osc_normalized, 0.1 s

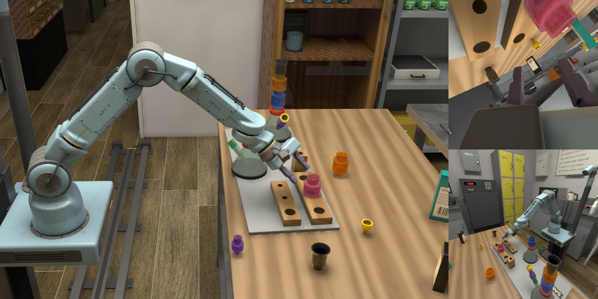R 737 -22 121, 67 -31 -67, 69 60 41, 46. Base. Camera 467 -1154 869, 5 86 -50, 100 -5 2

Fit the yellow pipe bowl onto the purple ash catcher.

[0.103, -0.076, -0.033, -0.098, 0.025, 0.061, -0.27, 0.000, 0.000, 0.000]
